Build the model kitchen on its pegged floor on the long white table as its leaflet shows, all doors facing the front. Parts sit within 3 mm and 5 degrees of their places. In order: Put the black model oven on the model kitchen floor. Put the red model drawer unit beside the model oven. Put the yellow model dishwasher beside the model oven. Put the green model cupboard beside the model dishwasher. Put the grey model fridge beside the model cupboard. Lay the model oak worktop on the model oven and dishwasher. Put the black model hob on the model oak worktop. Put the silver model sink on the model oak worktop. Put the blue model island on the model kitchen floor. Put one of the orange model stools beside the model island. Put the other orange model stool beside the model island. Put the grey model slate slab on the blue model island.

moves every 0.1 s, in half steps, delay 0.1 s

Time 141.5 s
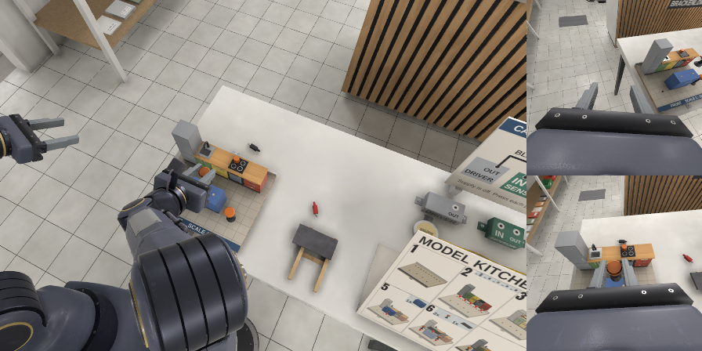C565 R463674334532559574592500460026e481580256 L383666357558557557570500429059e379572283

R405548508500484500500
R428566505500486500500
R456574502
R482570499501496501500
R494558497
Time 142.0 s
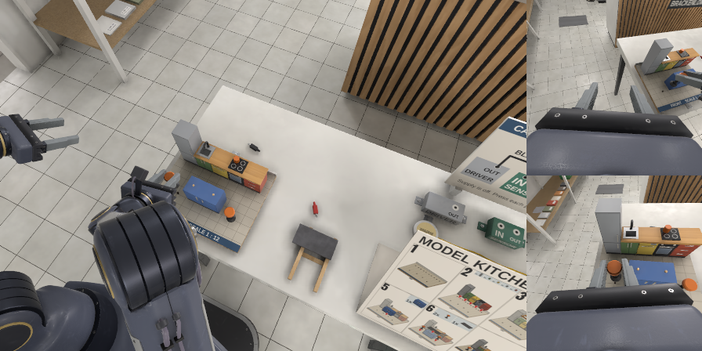C565 R441688337523559577596500472026e467590268 L383666357558557557570500429059e379572283

R500544497
R500526497
R503514497
hold
hold
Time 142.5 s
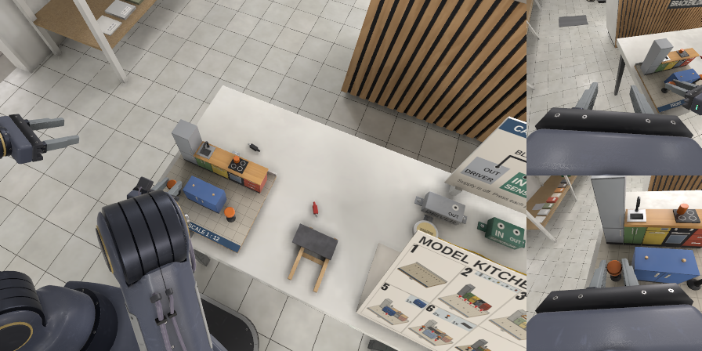C565 R440699337522559578596500473026e464597274 L383666357558557557570500429059e379572283

R500498497
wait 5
R501500499
R501502499
R501502499
R501502499
